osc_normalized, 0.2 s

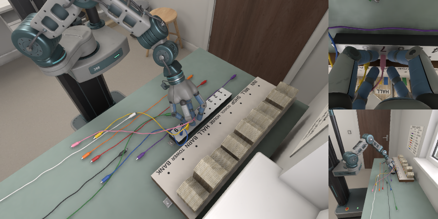R 622 82 798, 53 -7 -84, 65 67 36, 30, tips 0 -25 158, 25 0 158, 0 24 158, -25 0 158. Camera 841 -270 1404, -43 41 -80, 74 68 -5

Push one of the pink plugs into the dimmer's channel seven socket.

[-0.012, -0.004, 0.069, 0.000, 0.000, 0.000, 0.62, 0.000, 0.004, -0.008, -0.010, 0.000, 0.000, 0.000, 0.000, 0.000, 0.006, 0.000, -0.001]
